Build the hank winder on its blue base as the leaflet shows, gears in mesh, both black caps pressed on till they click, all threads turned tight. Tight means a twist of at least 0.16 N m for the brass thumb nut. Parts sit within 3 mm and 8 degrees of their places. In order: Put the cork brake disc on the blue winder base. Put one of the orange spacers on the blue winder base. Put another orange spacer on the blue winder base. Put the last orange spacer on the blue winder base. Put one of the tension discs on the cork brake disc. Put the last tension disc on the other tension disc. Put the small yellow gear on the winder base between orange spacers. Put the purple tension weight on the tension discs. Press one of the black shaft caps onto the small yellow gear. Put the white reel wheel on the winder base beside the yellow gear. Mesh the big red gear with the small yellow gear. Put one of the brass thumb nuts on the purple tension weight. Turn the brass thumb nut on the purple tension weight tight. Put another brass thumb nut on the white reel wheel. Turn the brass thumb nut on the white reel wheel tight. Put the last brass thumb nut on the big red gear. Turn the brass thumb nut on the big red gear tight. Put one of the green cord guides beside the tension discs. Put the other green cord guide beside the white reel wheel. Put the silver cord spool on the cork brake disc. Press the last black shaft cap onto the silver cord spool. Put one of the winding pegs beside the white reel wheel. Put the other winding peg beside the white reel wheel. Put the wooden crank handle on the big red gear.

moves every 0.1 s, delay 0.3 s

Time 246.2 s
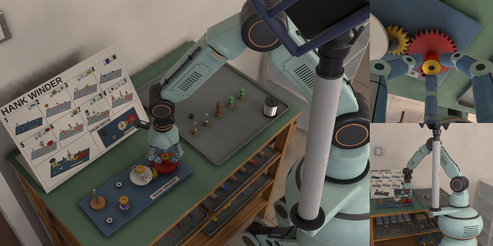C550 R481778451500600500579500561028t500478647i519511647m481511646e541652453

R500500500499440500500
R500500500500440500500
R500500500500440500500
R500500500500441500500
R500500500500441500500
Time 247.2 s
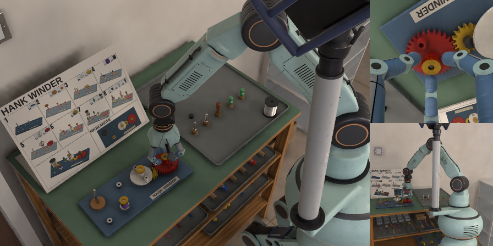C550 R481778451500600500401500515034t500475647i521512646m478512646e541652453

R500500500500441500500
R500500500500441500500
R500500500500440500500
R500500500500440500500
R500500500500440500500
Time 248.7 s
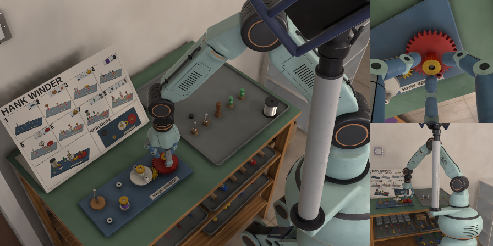C550 R481778451500600500598500482034t500475647i521512646m478512646e541652453

R500500500500503500500
R500500500500505500500t500505500i496498500
R500500500500506500500t500505500i496498500m504498500
R500500500500518500500t500505500i496498500m504498500
R500500500500539500500t500500499i500499500m504498500
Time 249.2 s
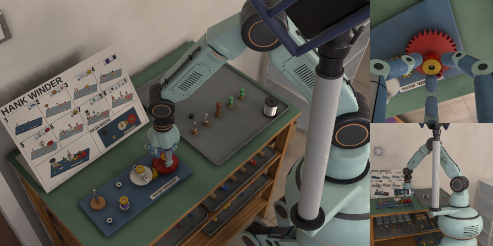C550 R481778451500600500598500480028t500479647i519511646m481511646e541652453

R500500500500553500500t500504498i495497498m504497498
R500500500500558500500t500509496i489495495m508494495
R500500500501560500500t500513495i484493492m512491493
R500500500501560500500t500512495
R500500500500559500500t500511495
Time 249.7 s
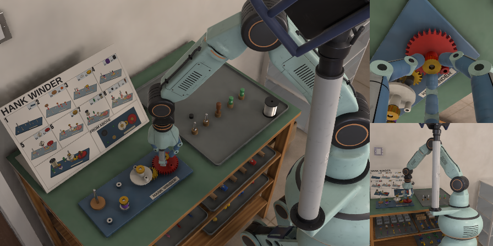C550 R481778451500600500575500434023t500481647i518509647m484510647e541652453

R500500500500559500500i486493493
R500500500500559500500
R500500499500559500500
R500500499500560500500
R500500500500559500500
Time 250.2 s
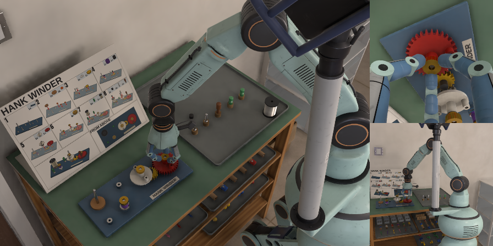C550 R481778451500600500474500404021t500482647i516510646m484509646e541653453

R499500500500559500500
R499500500500559500500
R499500500501560500500
R500500500501558500500
R500500500500559500500
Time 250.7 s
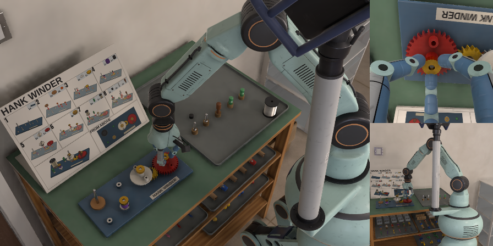C550 R481778451500600500405500469021t500482647i516509646m484509646e541653453

R500500500500559500500
R500500500501559500500i488492493m513493493
R500500500501558500500
R500500500500559501500
R500500500500560501500
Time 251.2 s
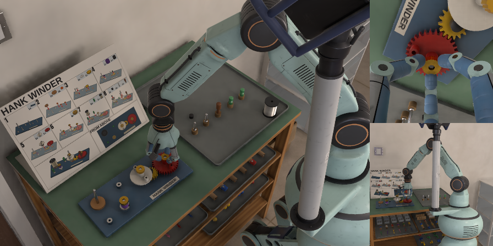C550 R481778451500600500438500579021t500482647i516509646m484509646e541653453

R500500500501558500500
R499500500501559500500
R500500500500559500500
R500500500500560500500
R500500500501547500500
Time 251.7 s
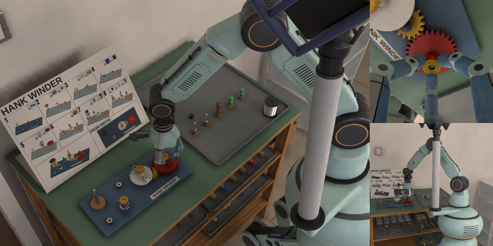C550 R481779451500600500542500591021t500482647i516509646m484509646e541653453

R500500500501524500500
R500500500500506500500
hold
Ri486493493m511491493
R500500500500499500500t500505498i493497497m506496497
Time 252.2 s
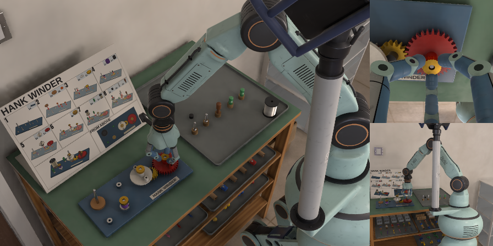C550 R481779451500600500596500527021t500482646i517509646m484510646e541653453

R500500500500497500500t500501500i500499500m501500500
R500500500500484500500t500498500i502501500m499501500
R500500500500464500500t500496500i504502500m497502500
R500500500500449500500t500496500m497502500
R500500500500444500500t500497500i503501500
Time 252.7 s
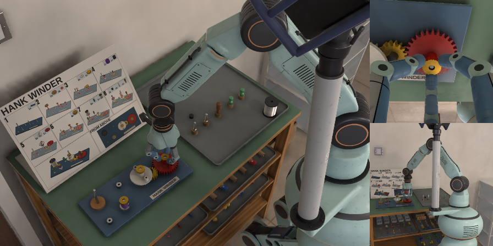C550 R481779451500600500596500528022t500482647i517510646m484510646e541653453

R500500500499444499500t500498500i501500500
R500500500499444499500t500498500i501500500
R500500501499444500500m499500500
R500500501500443500500i500501500
R500500500500443500500
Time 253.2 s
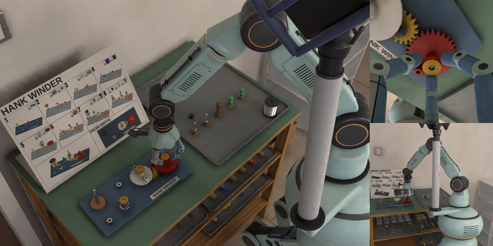C550 R481779450500600500539500592031t500477647i521512647m480512647e541653453

R500500499499443500500
R500500500499444500500
R500500501500443500500
R500500500500444500500
R500500499499444500500
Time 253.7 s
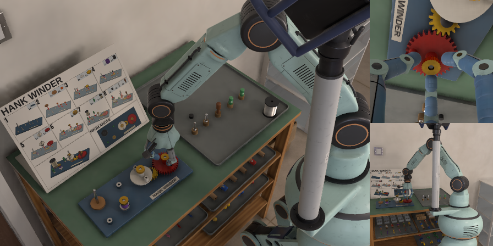C550 R481779451500600500439500579032t500475647i521512647m479512647e541653453

R500500500499444500500
R500500501500444500500
R500500500500443500500
R500500499500444500500
R500500500500443500500
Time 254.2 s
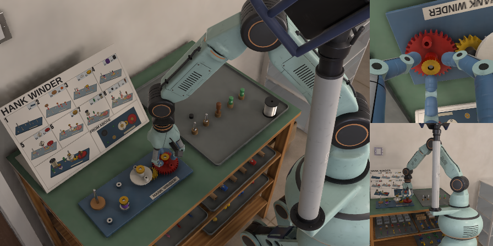C550 R481779451500600500401500486033t500475647i521512647m479512647e541653453

R500500500500443500500
R500500500500444500500
R500500500500444500500
R500500500500456500500
R500500500500479500500
